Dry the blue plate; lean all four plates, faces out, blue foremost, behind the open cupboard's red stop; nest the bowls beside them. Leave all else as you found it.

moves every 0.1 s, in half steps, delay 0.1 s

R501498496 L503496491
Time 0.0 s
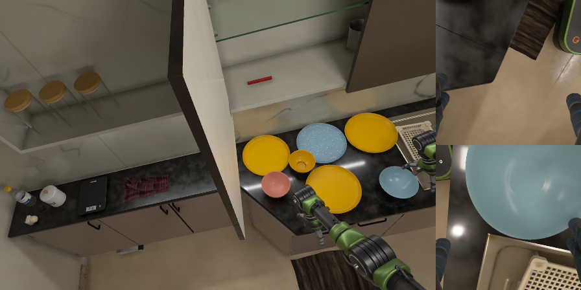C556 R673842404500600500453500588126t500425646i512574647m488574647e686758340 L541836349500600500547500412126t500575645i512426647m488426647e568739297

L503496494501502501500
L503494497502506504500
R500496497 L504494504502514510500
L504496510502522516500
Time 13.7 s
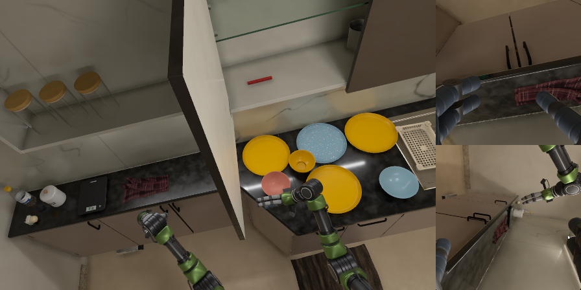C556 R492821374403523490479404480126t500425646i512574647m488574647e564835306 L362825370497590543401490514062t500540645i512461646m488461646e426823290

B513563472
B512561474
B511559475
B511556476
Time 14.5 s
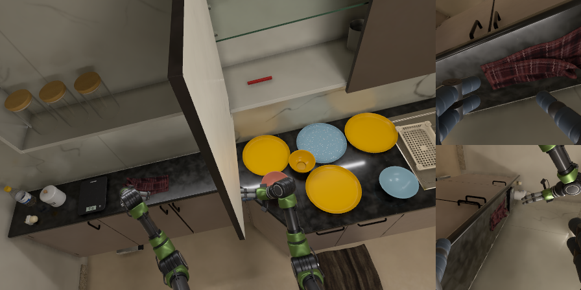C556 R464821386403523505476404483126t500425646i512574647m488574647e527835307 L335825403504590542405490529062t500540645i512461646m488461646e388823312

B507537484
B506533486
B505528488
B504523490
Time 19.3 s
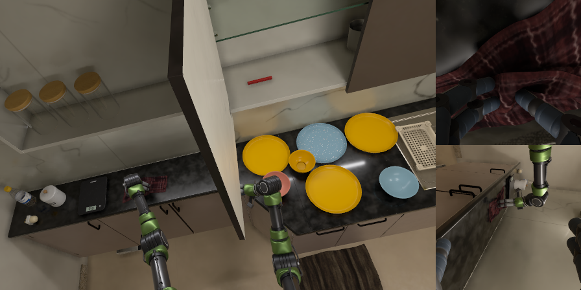C556 R451821393403523512475404485126t500425646i512574647m488574647e509835310 L321863430511597522410501544017t500516645i512477646m488485647e369811332

Lt500495500i500504500m500505500
Lt500495500i500504501m500505500
Lt500495500i500504501m500505500
Lt500495500i500504501m500506500
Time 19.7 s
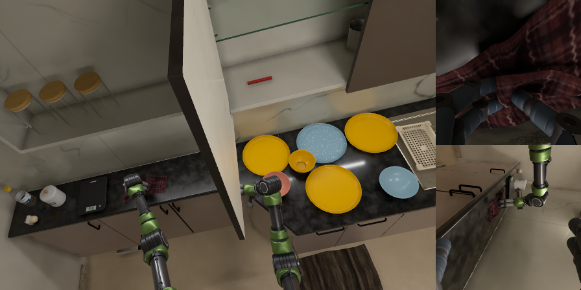C556 R451821393403523512475404485126t500425646i512574647m488574647e509835310 L321863430511597522410500544008t500510646i512482646m488489647e369812332

Lt500495500i500505500m500506500
Lt500494500i500505500m500507500
Lt500493499i500505500m500508499
Lt500498499i500505500
Li500506499m500505497
Li500507499
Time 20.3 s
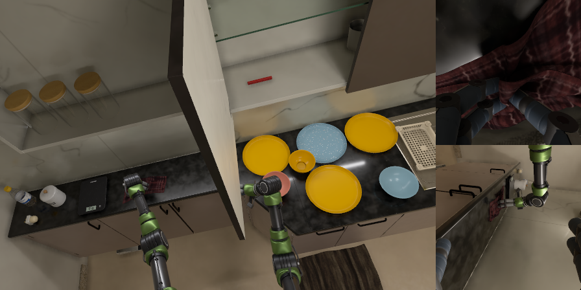C556 R452821393403523512475404485126t500425646i512574647m488574647e509835310 L321863430511597522410500544002t500509647i512487647m488493649e369812332

Lm500504498
Li500506500
Lt500491496i500504498m500507497
Lt500481490i500512494m500515492
Lt500472483i500519490m500523488
Lt500470481i500521489m500524486
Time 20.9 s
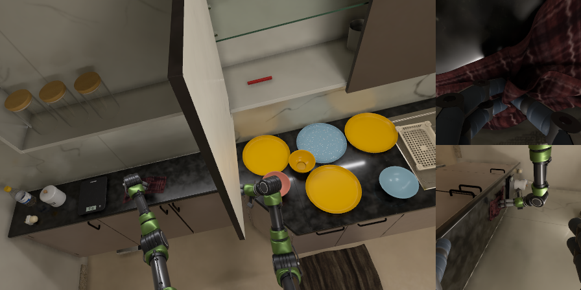C556 R452821393403523512475404485126t500425646i512574647m488574647e509835310 L321863430511597522410500544000t500509647i512490647m488494648e369812332

Lt500471482m500524487
L503496497
L503484497500498503500
L503466497497498506500
L503432497495496509500
L503400497493496513500
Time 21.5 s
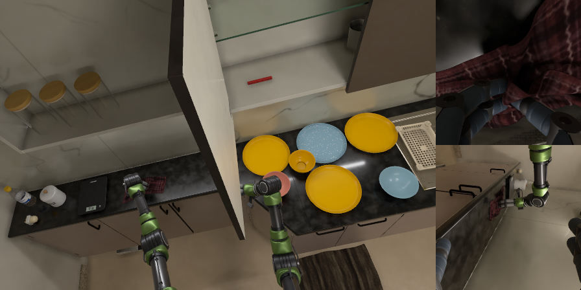C556 R451821394404523512475404485126t500425646i512574647m488574647e509835310 L321862430510597522410500543000t500507646i512491646m488494647e370812332

L504372498491494516500
L508360497489492517500
L520354497488490519500
L538356495488490522500
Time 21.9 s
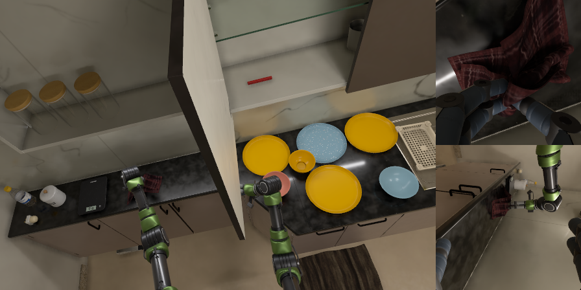C556 R451821393403523512475404485126t500425646i512574647m488574647e509835310 L321844430502598518409494540000t500507646i512492646m488494647e371807335

L563360491485490524500
L590368489484488526500
L610372489482488527500
L621374488484486529500
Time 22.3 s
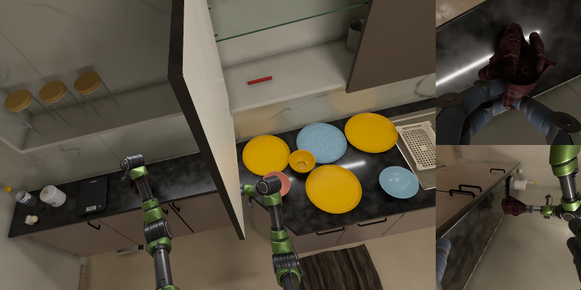C556 R451821393404523512475404485126t500425646i512574647m488574647e509835310 L327825430490599511408487537000t500507646i512492645m488494647e378801341

R503498497 L627376488482486530500i500519491
L628378487482486530500
L624384485482488527500
L614392487485488524500
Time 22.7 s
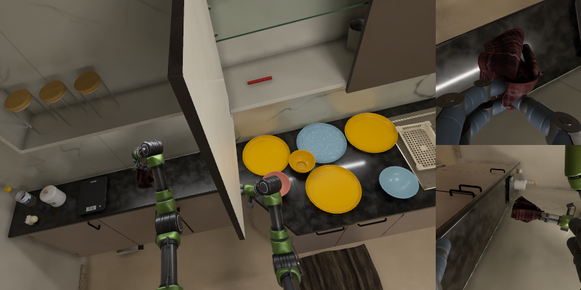C556 R452821393403523512475404485126t500425646i512574647m488574647e509835310 L348802428472596499409474531000t500507646i512492645m488494647e392793347

L592414488486490520500
L566436491491494516500
L538464492
L518482495
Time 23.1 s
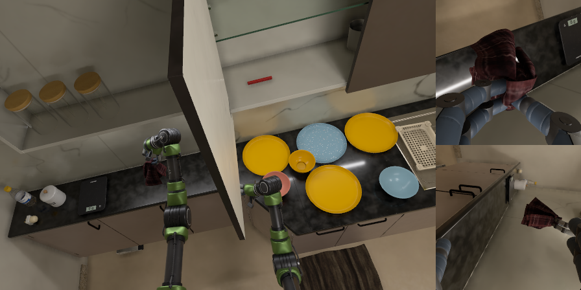C556 R452821393403523512475404485126t500425646i512574647m488574647e509835310 L364787426461592490411465528000t500507646i512492645m488494647e404783350

hold
hold
hold
hold
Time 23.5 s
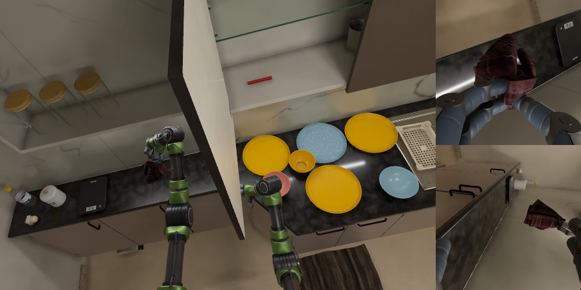C556 R452821393403523512475404485126t500425646i512574647m488574647e509835310 L366785426459591489411464528000t500507646i512492645m488494647e405781350

hold
hold
hold
hold
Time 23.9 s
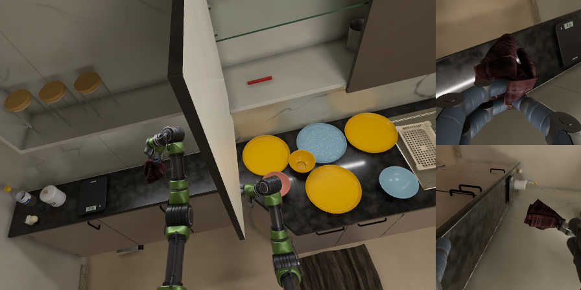C556 R452821393403523512475404485126t500425646i512574647m488574647e509835310 L366785426460591489411464528000t500507646i512492645m488494647e405781350

hold
hold
hold
hold
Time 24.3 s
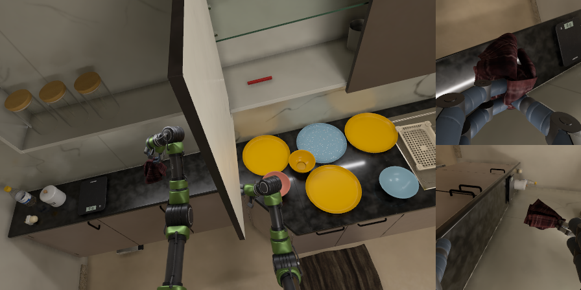C556 R452821393403523512475404485126t500425646i512574647m488574647e509835310 L366785426460591489411464528000t500507646i512492645m488494647e405781350

hold
hold
hold
L501496496
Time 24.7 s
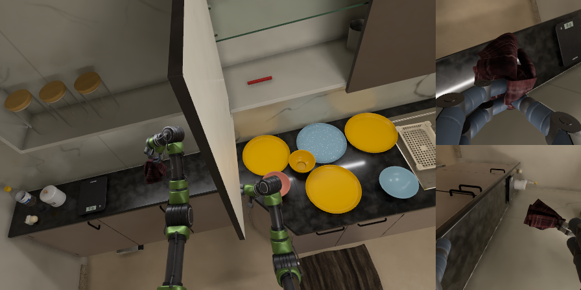C556 R452821393403523512475404485126t500425646i512574647m488574647e509835310 L366785426460591489411464528000t500507646i512492645m488494647e405781350

hold
hold
hold
hold
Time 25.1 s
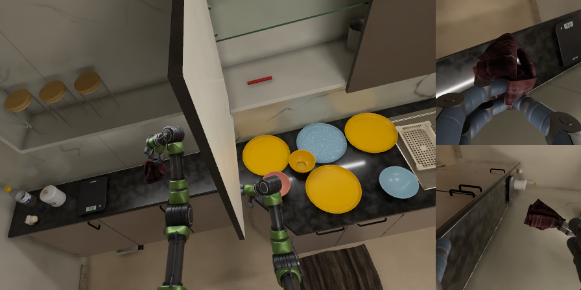C556 R452821393403523512475404485126t500425646i512574647m488574647e509835310 L366785426460591489411464528000t500507646i512492645m488494647e405781350

hold
hold
hold
hold
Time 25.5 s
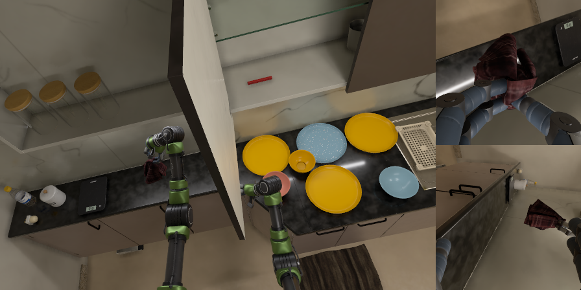C556 R452821393403523512475404485126t500425646i512574647m488574647e509835310 L366785426460591489411464528000t500507646i512492645m488494647e405781351

hold
hold
hold
B501499500
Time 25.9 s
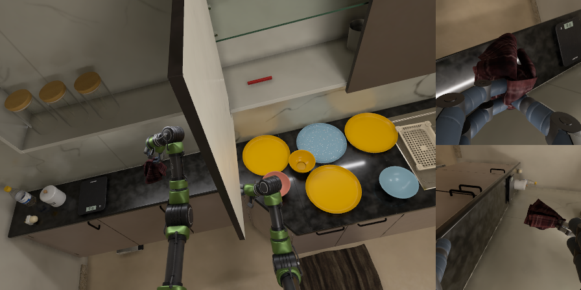C556 R452821393403523512475404485126t500425646i512574647m488574647e509835310 L366785426460591489411464528000t500507646i512492645m488494647e405781351

B502495499
B504489499
B507482498
L508496497 B510476498
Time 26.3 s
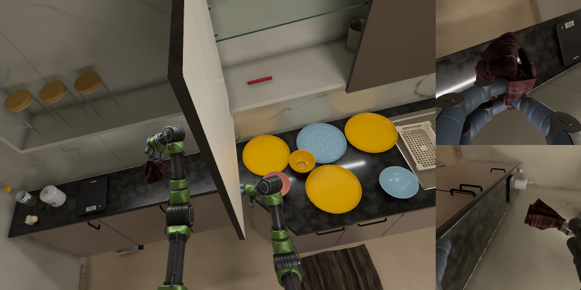C556 R453821394404523512475404485126t500425646i512574647m488574647e511835311 L367785427460591489411464528000t500507646i512492645m488494647e408781351

B512470497
B514465496
B516460496
B518455496
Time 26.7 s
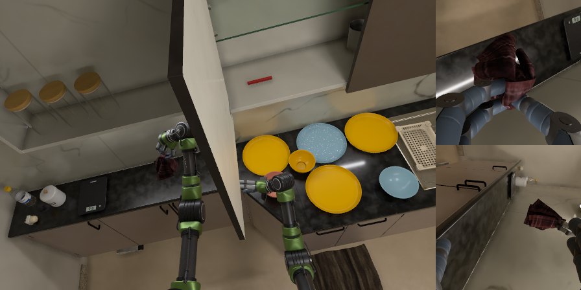C556 R465821397404523513475404485126t500425646i512574647m488574647e524835313 L380785431459591489411464529000t500507646i512492645m488494647e421781355

B520451495
B521447494
B523443494
B524439494
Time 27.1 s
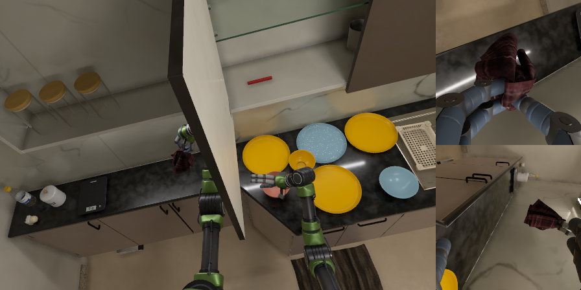C556 R491821403404523515475404486126t500425646i512574647m488574647e546835318 L406785438459591490412464530000t500507646i512492645m488494647e444781361

B525436493
B526434493
B527432493
B528430493
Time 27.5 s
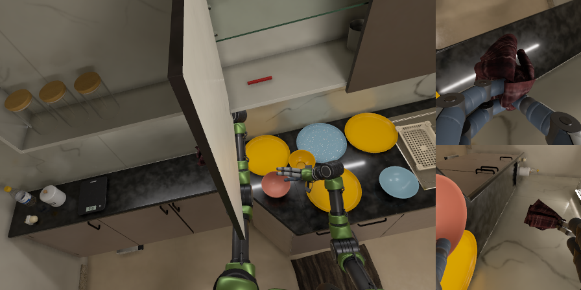C556 R522821409404523516474404486126t500425646i512574647m488574647e576835324 L438785446459591491412464532000t500507646i512492645m488494647e474781369

B528429492
B528429492
B528430493
B528431493
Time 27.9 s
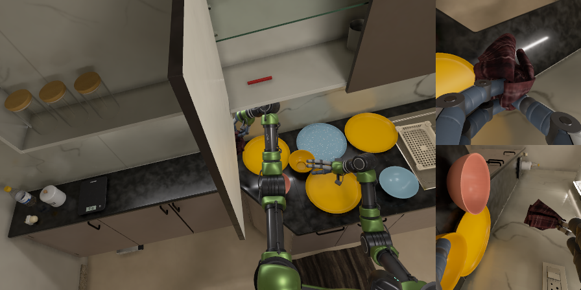C556 R557821416404523518474404487126t500425646i512574647m488574647e609835329 L474785455459591492413464534000t500507646i512492645m488494647e508781376

B527432493
B526434493
B526436494
B525439493
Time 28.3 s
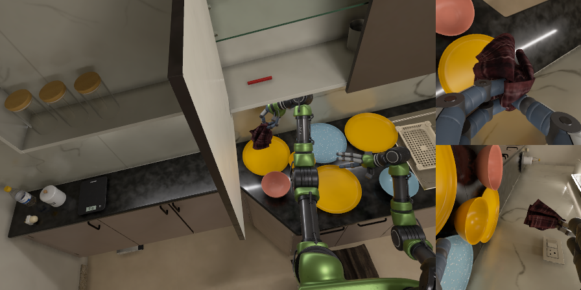C556 R586821421405523520474404487126t500425646i512574647m488574647e640835334 L504785461459591492414464536000t500507646i512492645m488494647e540781383

B523442494
B521445494
B520449495
B518454495
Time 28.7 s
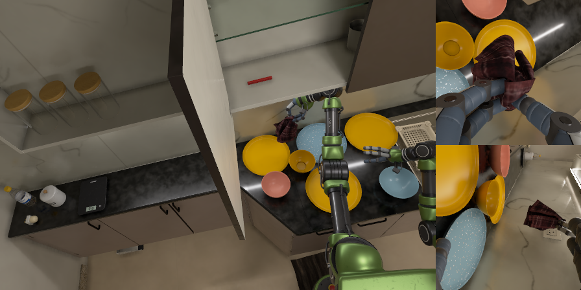C556 R617821426405523522474404488126t500425646i512574647m488574647e668835338 L535785468458591493415464537000t500507646i512492645m488494647e569781389

B516460496
B514465496
B513470497
B510475498
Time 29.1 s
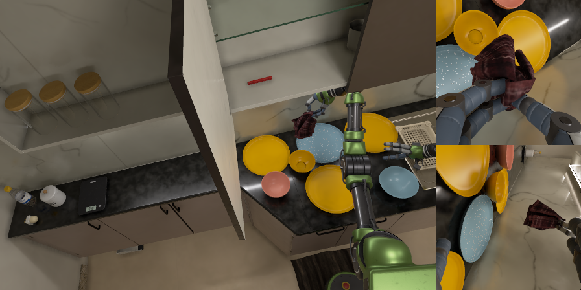C556 R641821429406523523474404488126t500425646i512574647m488574647e688835340 L560785472458591494415464538000t500507646i512492645m488494647e589781392

B508481498
B505488498
B503494499
hold
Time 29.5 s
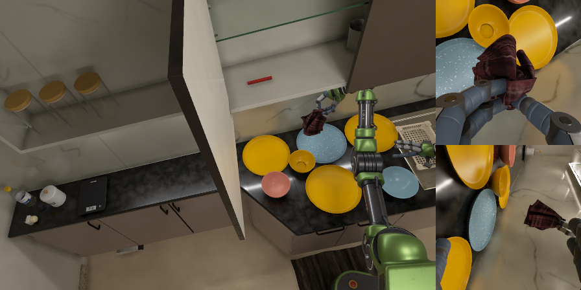C556 R651821431406523524474404488126t500425646i512574647m488574647e697835341 L570785474458591494415464539000t500507646i512492645m488494647e599781394

hold
hold
hold
hold
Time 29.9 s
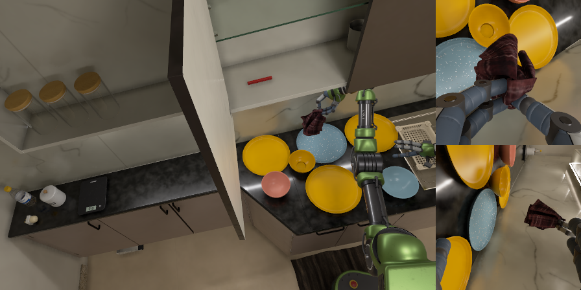C556 R651821431406523524473404488126t500425646i512574647m488574647e697835341 L570785474459591494415464539000t500507646i512492645m488494647e600781394

hold
hold
hold
hold
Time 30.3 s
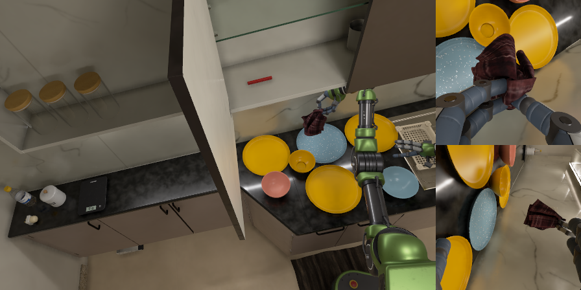C556 R651821431406523524473404488126t500425646i512574647m488574647e698835341 L570785474458591494415464539000t500507646i512492645m488494647e600781394

hold
hold
hold
hold
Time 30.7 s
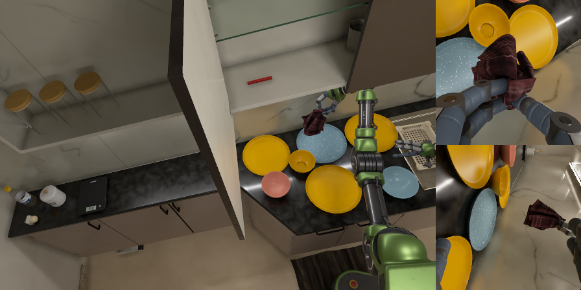C556 R651821431406523524473404488126t500425646i512574647m488574647e698835341 L570785474458591494415464539000t500507646i512492645m488494647e600781394

hold
hold
hold
hold
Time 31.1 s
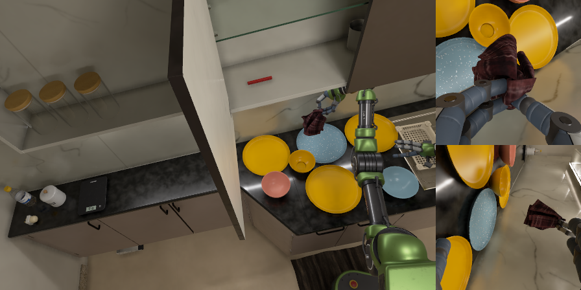C556 R651821431406523524473404488126t500425646i512574647m488574647e698835341 L570785474458591494415464539000t500507646i512492645m488494647e600781394

hold
hold
hold
hold
